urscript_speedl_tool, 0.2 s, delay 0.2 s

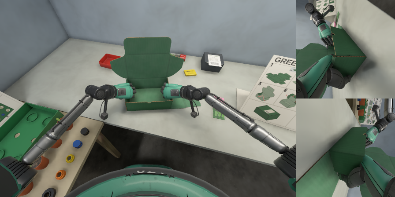R 106 538 432, -6 66 75, -99 3 -10, 0, tips 15 36 122, 20 48 124, 4 47 124, -13 47 122, -27 48 109. L -115 536 409, -6 80 60, -100 -1 -9, 9, tips 18 -36 123, 21 -60 124, 4 -59 124, -13 -60 121, -27 -59 109. Base. Head 1 51. Camera 570, 0 81 58, 100 0 0

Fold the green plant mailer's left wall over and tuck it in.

speedl(in_tool([0.000, 0.000, 0.000, 0.00, 0.00, 0.00]), a=5) # right
rq_move(255) # right
set_thumb([0.000, 0.000, 0.000]) # right
set_index([0.000, 0.000, 0.000]) # right
set_middle([0.000, 0.000, 0.000]) # right
set_ring([0.000, 0.000, 0.000]) # right
set_little([0.000, 0.000, 0.000]) # right
speedl(in_tool([0.001, -0.003, 0.006, 0.00, -0.34, 0.03]), a=5) # left
rq_move(254) # left
set_thumb([-0.005, -0.001, 0.002]) # left
set_index([0.000, 0.000, 0.000]) # left
set_middle([0.000, 0.000, 0.000]) # left
set_ring([0.000, 0.000, 0.000]) # left
set_little([0.000, 0.000, 0.000]) # left
set_base([0.000, 0.000, 0.00])
set_head([0.00, 0.00])
